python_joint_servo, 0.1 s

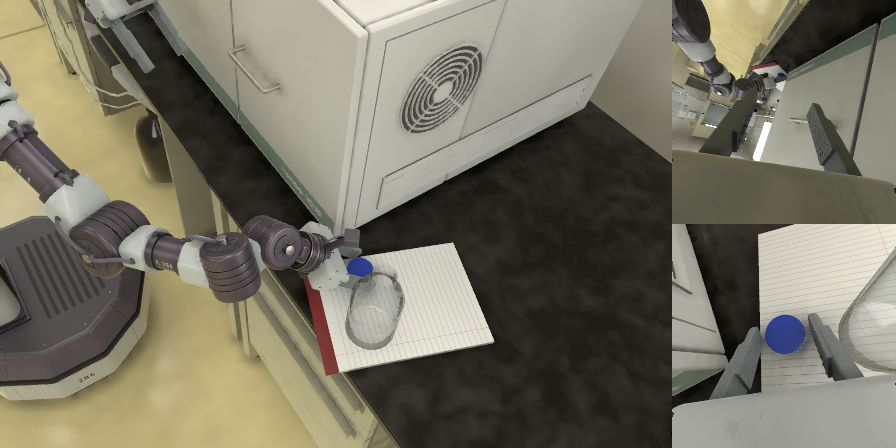R joints 23 50 43 61 -68 -43 -142, 529 -716 674, 71 -20 -67, -27 -96 0, 60. L joints 101 -9 -67 103 -69 -16 135, 383 -297 906, 19 -73 -65, 93 35 -11, 66. Torso joints 611. Camera 112 -1113 1562, 39 46 -80, 82 -57 8
right.servo_j([0.397, 0.881, 0.753, 1.071, -1.194, -0.747, -2.477])
right.gripper.move(0.060)
left.servo_j([1.757, -0.164, -1.171, 1.794, -1.204, -0.277, 2.353])
left.gripper.move(0.066)
torso.move(0.611)

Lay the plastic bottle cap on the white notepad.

right.servo_j([0.344, 0.905, 0.812, 1.176, -1.321, -0.750, -2.338])
left.servo_j([1.758, -0.164, -1.170, 1.796, -1.206, -0.277, 2.355])
